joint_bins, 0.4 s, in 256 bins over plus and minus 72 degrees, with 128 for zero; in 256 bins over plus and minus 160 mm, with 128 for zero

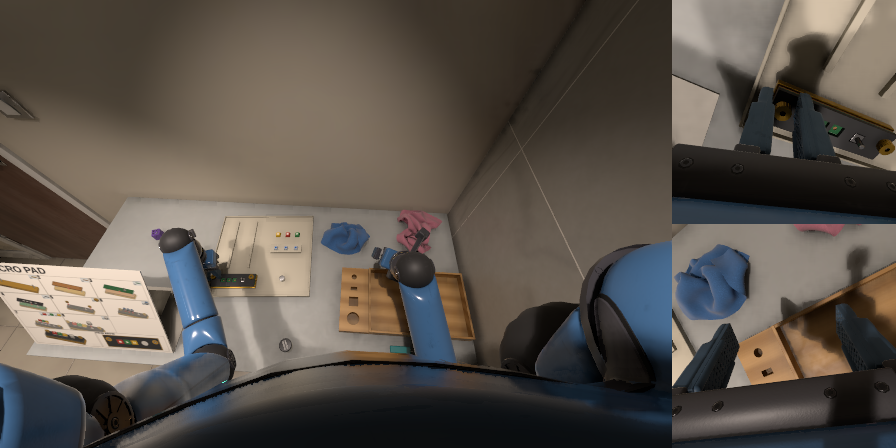R joints -6 -23 140 -8 -88 -145, 384 -214 162, 49 -9 -87, -47 -86 -18, 94. L joints 19 8 94 0 -102 166, 461 350 45, 0 0 -100, 10 -100 0, 22. Torso joints 708. Base. Camera 99 -10 840, 53 -7 -84, -14 -99 0

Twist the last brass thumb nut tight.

128 128 128 128 128 128 255 128 126 130 128 129 128 61 128 128 128 128
